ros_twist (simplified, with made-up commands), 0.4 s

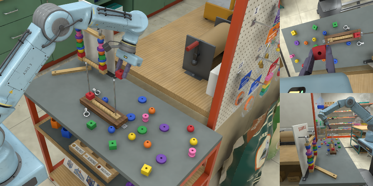R 580 -70 266, -50 0 -87, 0 100 0, 29. Camera -66 -765 963, 57 51 -65, 68 -73 2

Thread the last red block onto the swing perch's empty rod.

twist: {linear: {x: -0.037, y: 0.041, z: -0.018}, angular: {x: 0.00, y: 0.00, z: 0.00}}
gripper: {position: 0.000}
